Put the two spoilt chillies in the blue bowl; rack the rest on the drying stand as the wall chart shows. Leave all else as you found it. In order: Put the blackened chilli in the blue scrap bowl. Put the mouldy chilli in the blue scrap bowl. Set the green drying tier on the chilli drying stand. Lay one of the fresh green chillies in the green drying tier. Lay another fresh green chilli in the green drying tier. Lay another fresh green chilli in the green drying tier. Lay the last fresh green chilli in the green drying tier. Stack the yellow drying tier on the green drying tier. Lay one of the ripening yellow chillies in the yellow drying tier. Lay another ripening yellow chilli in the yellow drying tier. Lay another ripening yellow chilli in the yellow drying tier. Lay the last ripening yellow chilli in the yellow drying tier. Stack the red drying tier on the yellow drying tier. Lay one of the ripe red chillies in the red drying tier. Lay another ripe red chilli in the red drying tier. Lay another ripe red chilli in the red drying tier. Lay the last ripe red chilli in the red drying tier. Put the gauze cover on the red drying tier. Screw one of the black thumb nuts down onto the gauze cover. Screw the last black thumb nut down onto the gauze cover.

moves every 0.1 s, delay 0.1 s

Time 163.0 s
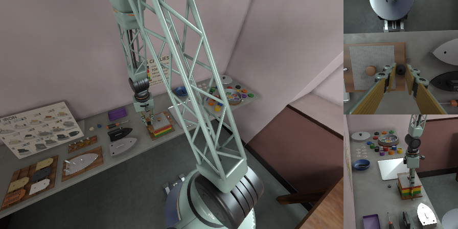C549 R454673383500600500405500470028e477477352 E472549

R500500500
hold
hold
hold
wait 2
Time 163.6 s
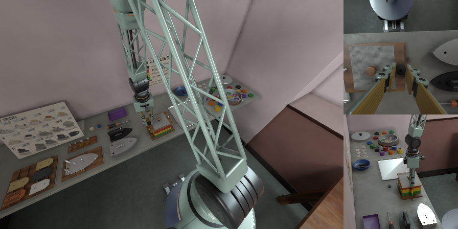C549 R454673383500600500405500470027e476477352 E472549

R500500500500517500500
R500500499500534500500
R500500499500540500500
R500500499500540500500
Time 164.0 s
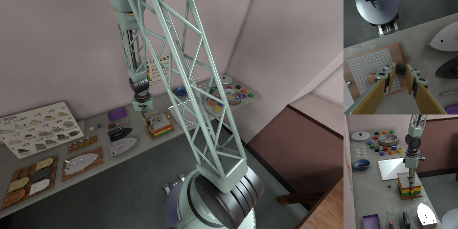C549 R454673383500600500400500503027e476477352 E472549

R500500499500540500500
R500500499500540500500
R500500499500539500500
R500500500500539500500
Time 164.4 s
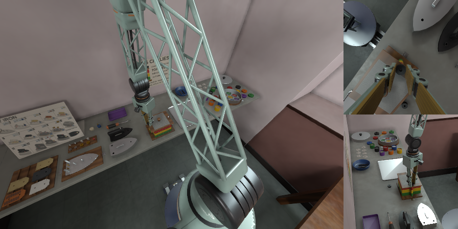C549 R455673383500600500420500560027e476477352 E472549

R500500500500540500500
R500500500500540500500
R500500500500540500500
R499500500500539500500
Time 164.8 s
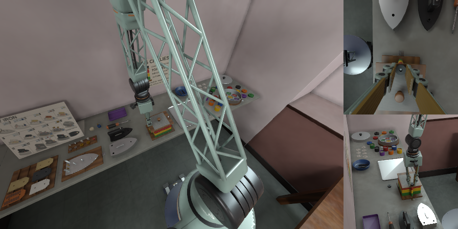C549 R455673383500600500470500595027e476477352 E472549

R499500500500539500500
R500500500500539500500
R500500500500539500500
R500500500500540500500
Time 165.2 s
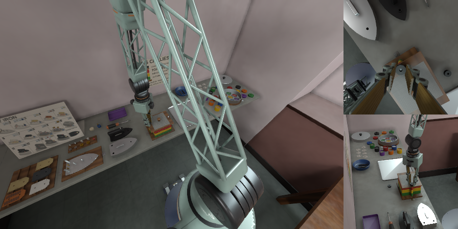C549 R455673383500600500530500596027e476477352 E472549

R500500500500540500500
R500500500500539500500
R500500500500539500500
R500500500500540500500
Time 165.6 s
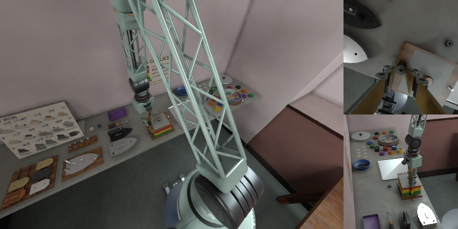C549 R455673383500600500579500561027e476477352 E472549

R500500500500540500500
R500500500500539500500
R500500500500539500500
R500500500500540500500
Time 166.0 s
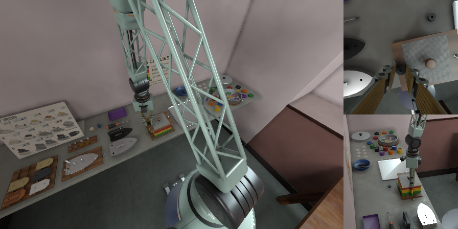C549 R455674383500600500600500504027e476477352 E472549

R500500500500540500500
R500500500500539500500
R500500500500539500500
R500500500500540500500
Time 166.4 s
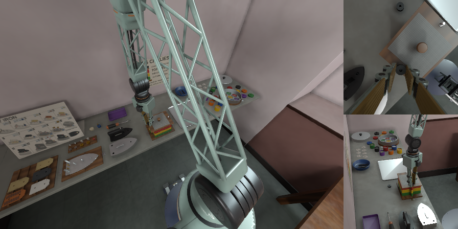C549 R454674383500600500584500446027e476477352 E472549

R500500500500540500500
R500500500500540499500
R500500500500539500500
R500500500500540500500
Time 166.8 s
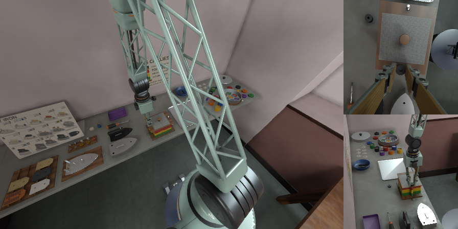C549 R454674383500600500537500407027e476477352 E472549

R500500500500540500500
R500500500500539500500
R500500500500540500500
R500500500500540500500
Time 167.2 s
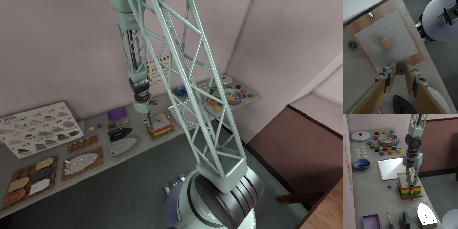C549 R454674383500600500477500403027e476477352 E472549

R500500500500531500500
R500500500500517500510
R500500500500497500509
R500500500500475500500
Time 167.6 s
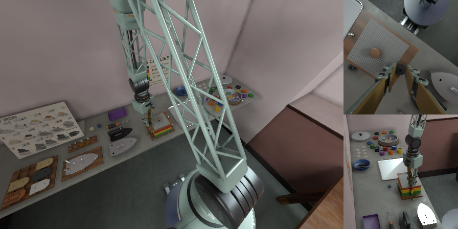C549 R454674383500600500443500418031e476477352 E472549

R500500499500463500500
R500500500500460500500
R500500500500459500500
R500500500500460500500
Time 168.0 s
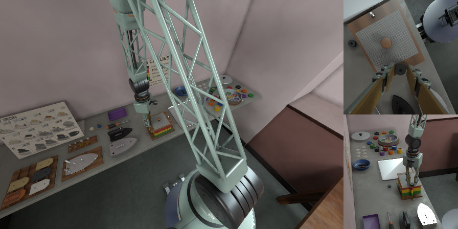C549 R454674383500600500495500400036e476477352 E472549

R500500500500460500500
R500500500500460500500
R500500500500460500500
R500500500500460500500
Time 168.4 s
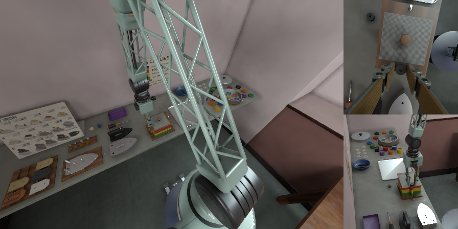C549 R454674383500600500554500416036e476477352 E472549

R500500500500460500500
R500500500500460500500
R500500500500461500500
R500500500500460500500
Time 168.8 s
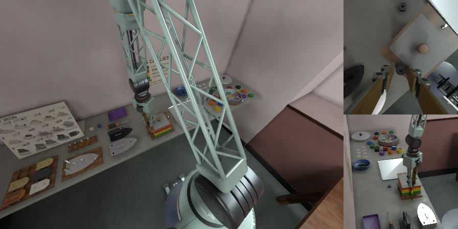C549 R454674383500600500593500463036e476477352 E472549

R500500500500460500500
R500500500500460500500
R500500500500460500500
R500500500500460500500
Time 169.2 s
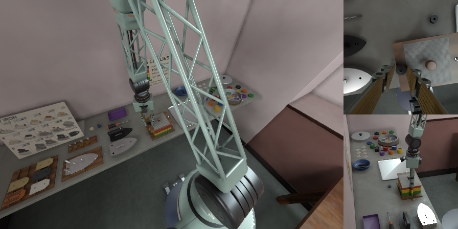C549 R454674383500600500597500524036e476477352 E472549

R501500500500461500500
R500500500500460500500
R500500500500460500500
R500500500500460499500
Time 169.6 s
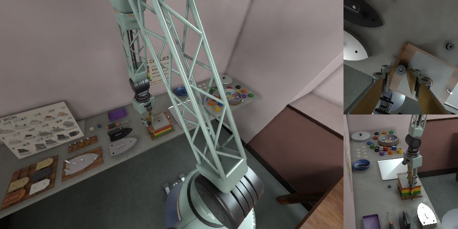C549 R454674383500600500571500571036e477477352 E472549

R500500500500460500500
R500500500500460500500
R501500500500460500500
R500500500500461500500
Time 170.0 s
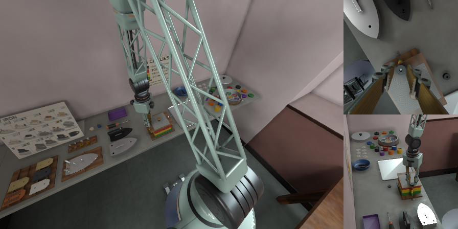C549 R455674383500600500516500599036e476477352 E472549

R500500500500460500500
R500500500500460500500
R499500500500460500500
R500500500500460500500
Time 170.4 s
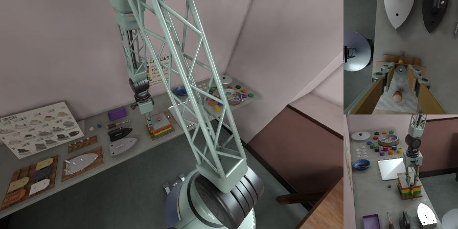C549 R455674383500600500449500586036e476477352 E472549

R500500500500460500500
R500500500500460500500
R500500500500460500500
R500500500500460500500
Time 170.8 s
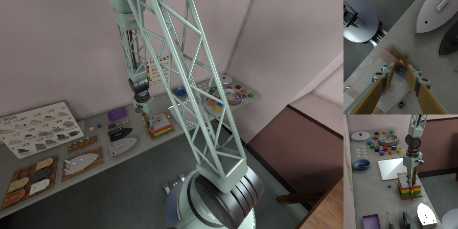C549 R454674383500600500408500540036e476477352 E472549

R500500500500460500500
R500500500500461500500
R500500500500466500500
R500500500500481500500
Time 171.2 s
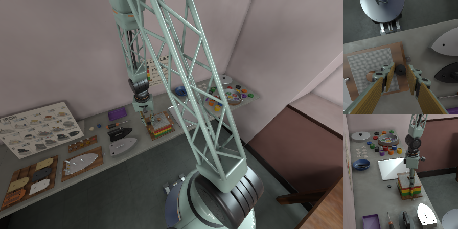C549 R454674383500600500402500481036e476477352 E472549

R500500500500494500500
hold
hold
R500500500500518500484
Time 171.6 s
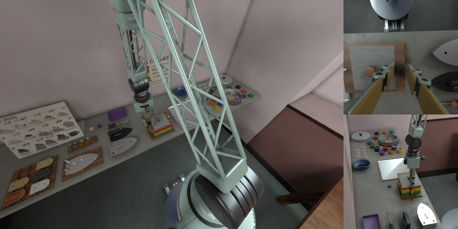C549 R454674383500600500405500470036e476477352 E472549

R500500500500535500500
R500500500500540500500
R500500500500540500500
R500500500500540500500
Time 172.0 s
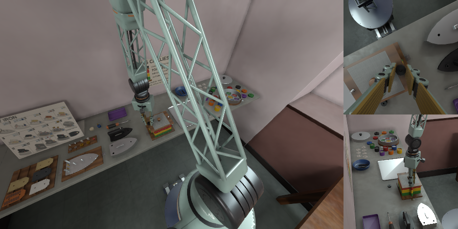C549 R454674383500600500402500518028e476477352 E472549

R500500500500540500500
R500500500500539500490
R500500500500539500500
R500500500500540500500
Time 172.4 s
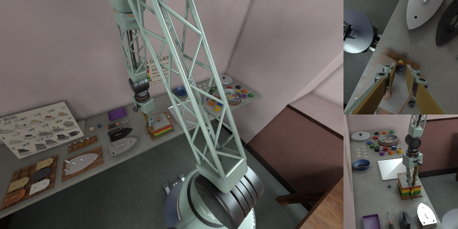C549 R454674383500600500430500572027e476477352 E472549

R500500500500540500500
R500500500500540500500
R500500500500539500500
R500500500500539500500
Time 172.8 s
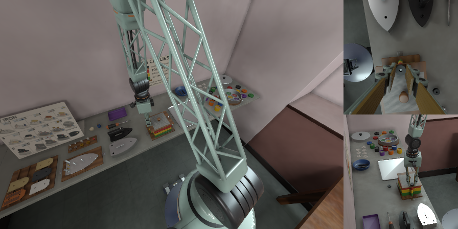C549 R454674383500600500485500599027e476477352 E472549

R500500500500540500500
R500500500500540500500
R500500500500540499500
R500500500500539499500
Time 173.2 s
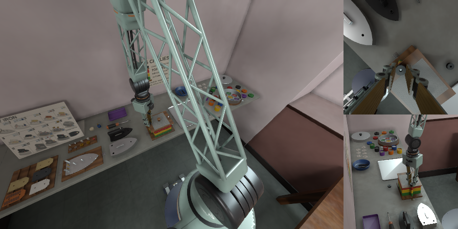C549 R454674383500600500538500592027e477477352 E472549

R500500499501539500500
R500500499501540500500
R500500500500540500500
R500500500498540500500
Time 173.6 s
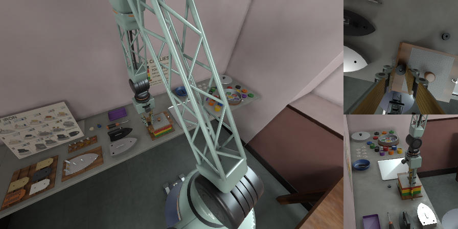C549 R454674383500600501588500547027e476477352 E472549

R500500500499540500500
R500500499501539500500
R500500499501539499500
R500500500499539500500
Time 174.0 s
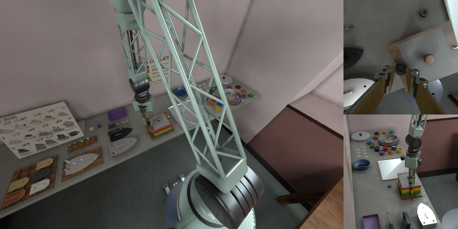C549 R454674383500600501599500488027e476477352 E472549

R500500500499540500500
R500500500500540500500
R500500500501539499500
R500500500500539500500
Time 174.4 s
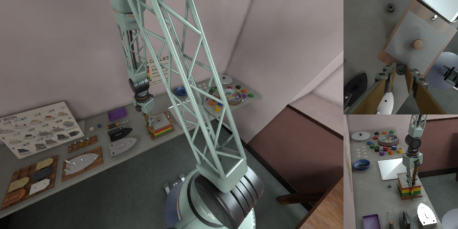C549 R455674383501600500574500432027e476477352 E472549

R500500500500540501500
R500500500500540500500
R500500500500539499500
R500500500500539500500
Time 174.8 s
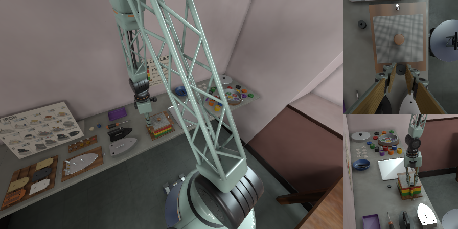C549 R455674383501600500521499402027e476477352 E472549

R500500500500540500500
R500500500501540500500
R500500500500539500500
R500500500500530500500
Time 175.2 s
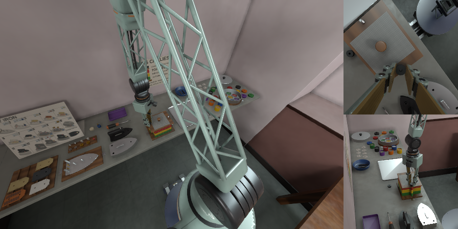C549 R454674383500600500461500408027e476477352 E472549

R500500500500517500510
R500500500500496500509
R500500500500474500500
R500500500500462500500
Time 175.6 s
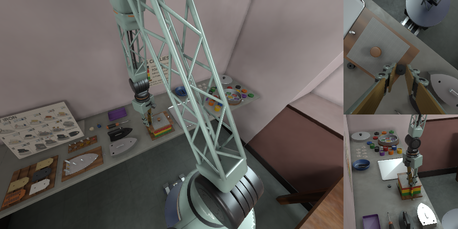C549 R455674383500600500451500413031e476477352 E472549

R500500500500460500500
R500500500500460500500
R500500500500460500500
R500500500500460500500
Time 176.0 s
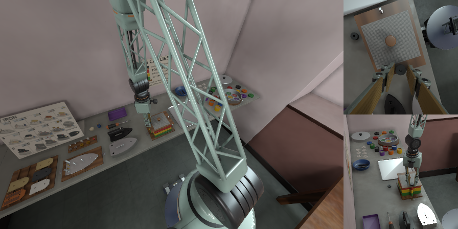C549 R455674383500600500510500401036e476477352 E472549

R500500500500460500500
R500500500500460500500
R500500500500460500500
R500500500500460500500
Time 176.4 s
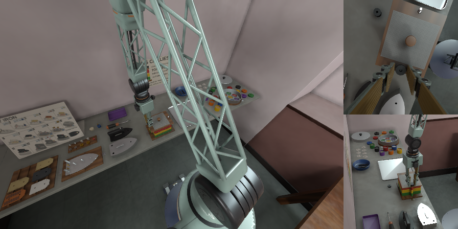C549 R454674383500600500566500425036e476477352 E472549

R500500500500460500500
R500500500500460500500
R500500500500460500500
R500500500499460500500
